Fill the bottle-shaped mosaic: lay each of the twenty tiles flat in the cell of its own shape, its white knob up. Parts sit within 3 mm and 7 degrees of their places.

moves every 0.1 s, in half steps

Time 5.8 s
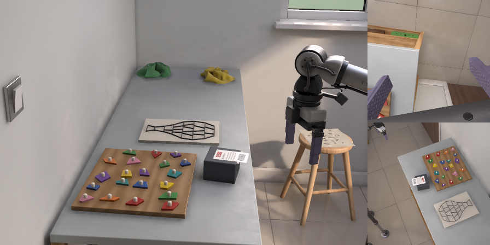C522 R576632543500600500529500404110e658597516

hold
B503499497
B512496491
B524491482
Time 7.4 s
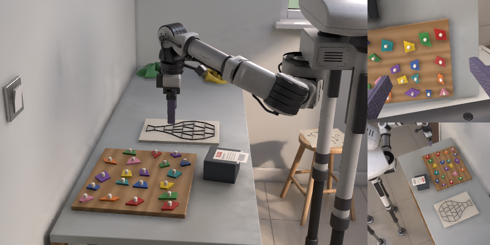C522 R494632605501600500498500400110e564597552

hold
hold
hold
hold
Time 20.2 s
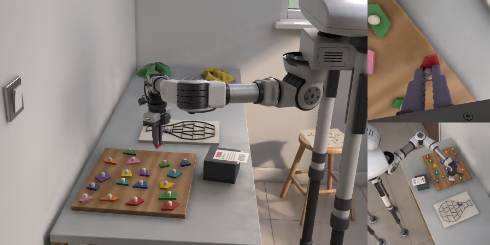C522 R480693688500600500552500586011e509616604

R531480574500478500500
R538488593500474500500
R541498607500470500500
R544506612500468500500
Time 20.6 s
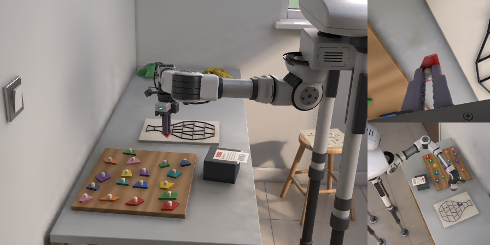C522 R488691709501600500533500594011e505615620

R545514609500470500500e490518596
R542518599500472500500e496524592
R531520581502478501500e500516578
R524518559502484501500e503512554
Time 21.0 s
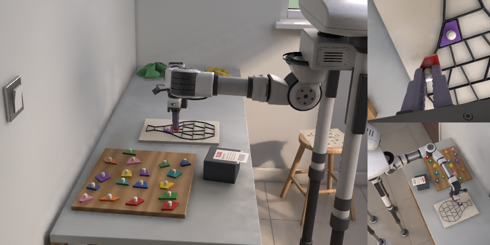C522 R496695729501600500514500599011e504618640

R515510535502490501500
R507506517500494500500
hold
hold
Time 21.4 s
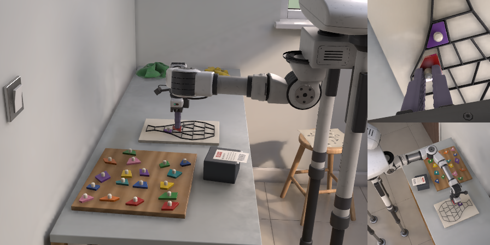C522 R498696733501600500510500599011e504620645

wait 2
R500500500
R500506500
R502516501
R502522501
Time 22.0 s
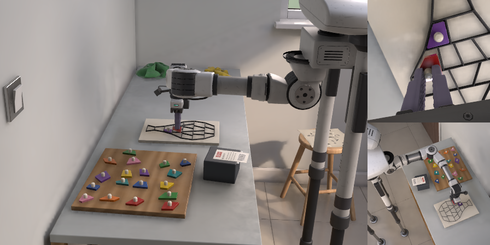C522 R498698732501600500510500599011e504621645

R500520500
R500516500
R500512500
R500510500
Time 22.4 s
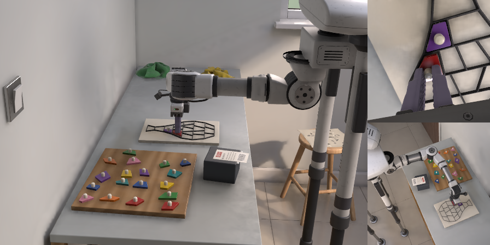C522 R498701733501600500510500599011e504622645

R500508500
R500506500500500500510
hold
hold
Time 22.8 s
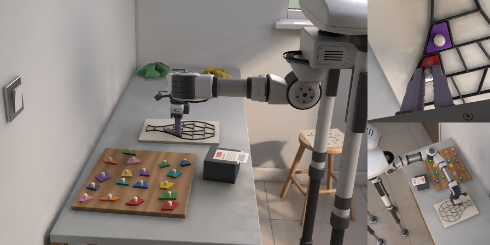C522 R498702733501600500511500599020e504623645

hold
hold
hold
R500488500
R500476500
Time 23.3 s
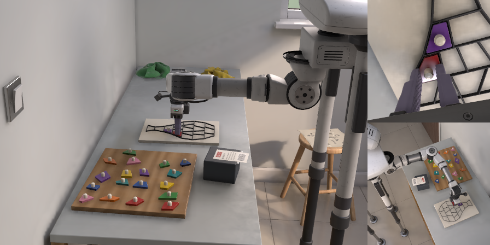C522 R498702733501600500510500599021e504623645

R499466496500502500500
R501462492500508500500
R504464476500522500500
R504470457500538500505
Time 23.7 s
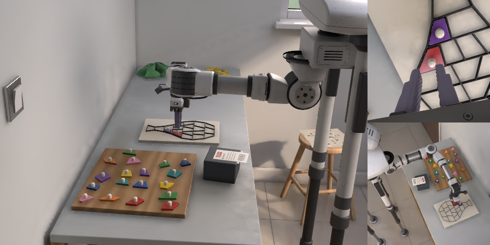C522 R498694730500600500519500598021e504618642

R505478436500554500500
R508484422500568500500
R509492412500578500500
R509496408500582500500
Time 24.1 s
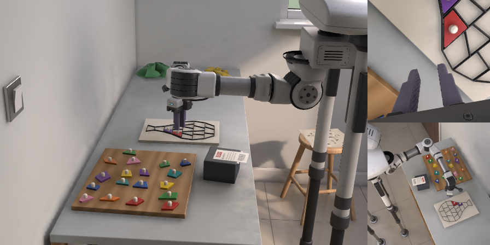C522 R500690714500600500563500578026e504615625

R508498403498584499500
R510500404498584499500
R510502404498584499500
R509502406500584500500e533498410
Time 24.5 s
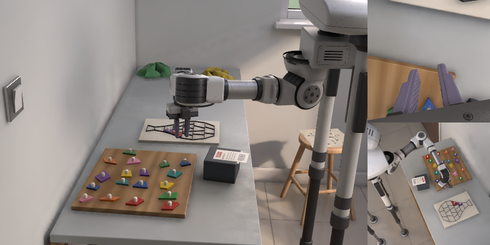C522 R502690693500600500597500525026e509613605

R509502406500584500500e539500412
R509502406498584499500
R507502418498574499500
R506502432498560499500
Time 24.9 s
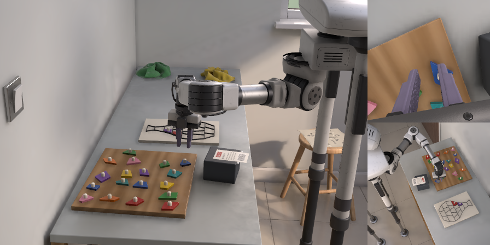C522 R504691673500600500594500466026e518612586

R506502453498542499500
R503502472500526500500
hold
hold
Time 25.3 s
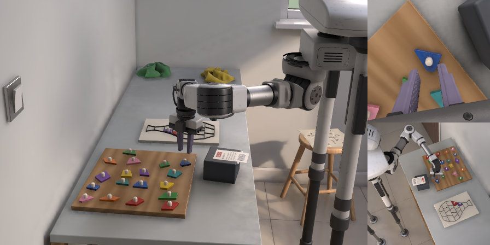C522 R505691666499600500584501446026e522611580

R500500500498500499500
hold
R500502500
R500514500
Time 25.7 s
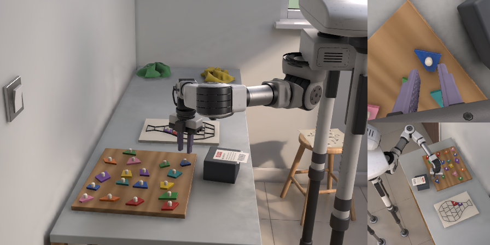C522 R505691666500600499584500446026e522611580

R500528500
R500534500
R498532499
R500528500
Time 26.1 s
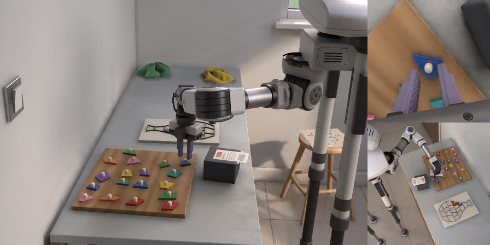C522 R505698666500600499584500446026e521614581

R500522500
R500516500
R500510500500500500480
hold
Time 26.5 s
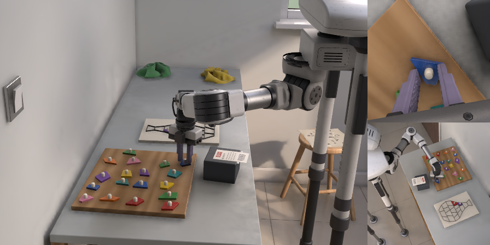C522 R505701666500600499584500446026e521616581

hold
R500500500
hold
hold
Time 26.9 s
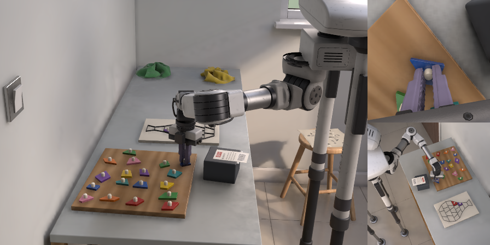C522 R505701666500600499584500446011e521616582

R500498500
R500490500
R500478500
R501470503500498500500
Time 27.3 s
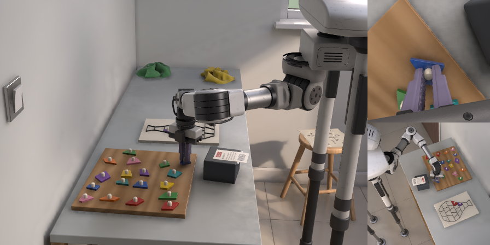C522 R505699666500600499584500446011e521615581

R502466507500492500500
R506466519500478500500
R514470534500464500500
R519480549500446500500
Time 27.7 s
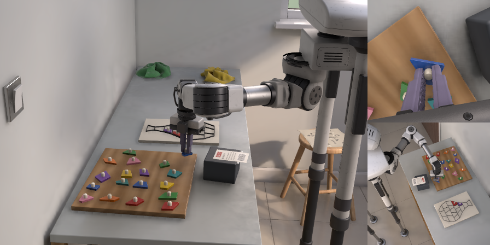C522 R506692670500600499592500460011e519612584

R523488561500432500500
R526492570502424501500e465512558
R527496575502420501500
R529498576503416499500
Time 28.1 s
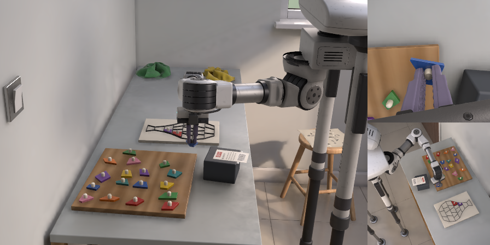C522 R512690685500600500599500514011e512613597

R530500574501416498500
R528500573500416500500
R527500575500416500500
R529500576502416501500
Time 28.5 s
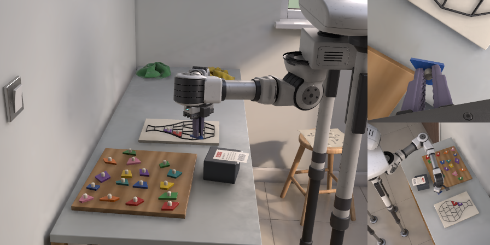C522 R518690701500600499571500570011e506614614

R529500576502416501500
R529504576500416500500
R529510576500418500500
R526516570500422500500
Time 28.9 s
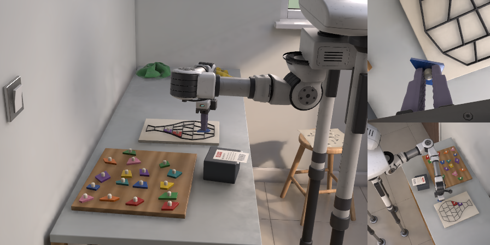C522 R524691718500600499516500599011e504616632

R525520564500426500500
R520520551500440500500
R516516539502456501500
R509510524502472501500
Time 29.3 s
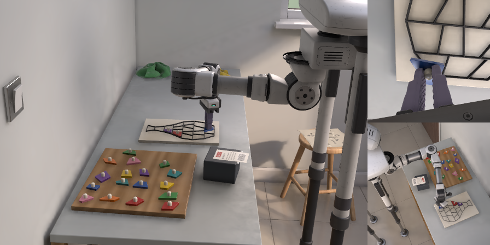C522 R529695729500600500471501596011e504619645

R502506511500486500500
hold
hold
hold
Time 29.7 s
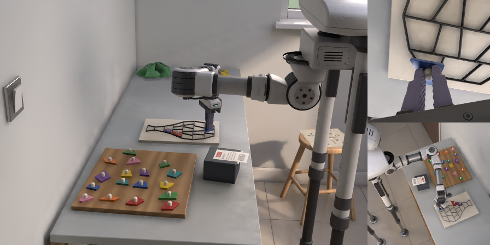C522 R529696731500600500465501594011e504620646

R500510500
R500520500
R500522500
R500520500
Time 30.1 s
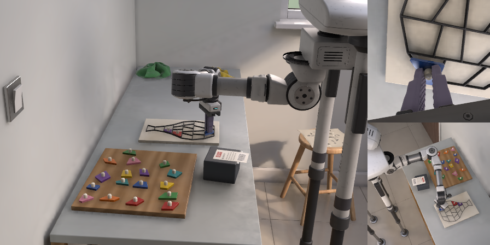C522 R529700731500600499465501594011e504622647

R500514500
R500510500
R500508500
R500508500500500500510
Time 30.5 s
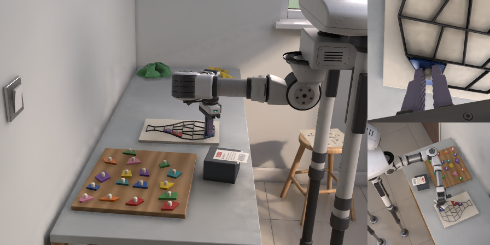C522 R529702731500600500465500594011e504623647

hold
hold
hold
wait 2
R500488500
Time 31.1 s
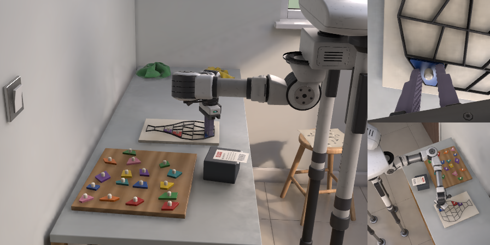C522 R529703731500600500465501594021e504623647

R500476500
R496466499
R489462494
R472464482e497486472
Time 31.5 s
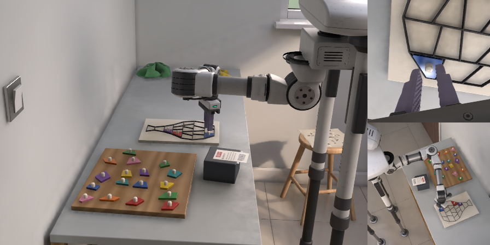C522 R528696730500600500465500594021e504620645

R453470471500500500505e496490456
R430478459
R413486447
R400492440
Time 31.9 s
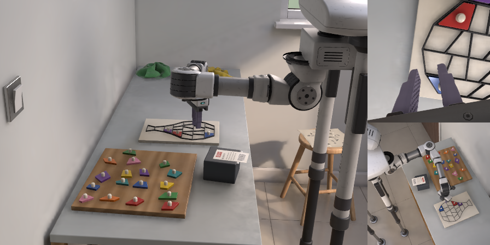C522 R514691721500600500465500594026e504617633

R395496436
R393498436
R393500436
R393500436
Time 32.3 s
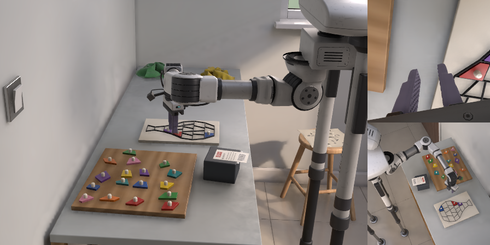C522 R491690707501600500465500594026e505617620

R393500436
R395502436500498500500
R397502437
R408502443
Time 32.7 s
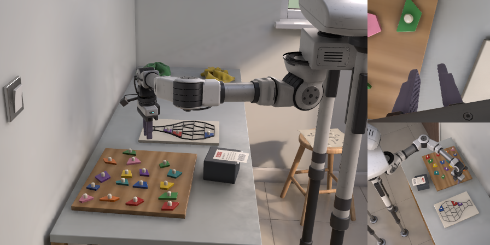C522 R467690693501600500465500594026e506618613

R425502455
R449502470
R470502483
R486500493
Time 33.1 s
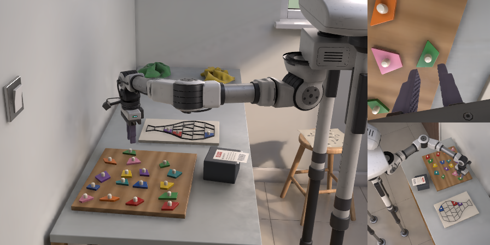C522 R455691686501600500465500594026e506619613

hold
R500500500
hold
R500502500
R500514500
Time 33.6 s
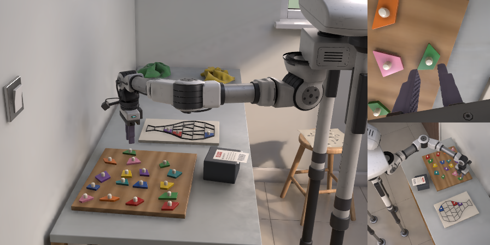C522 R455691685501600500465500594026e506619613

R499528502
R499534502
R500534500
R500528500
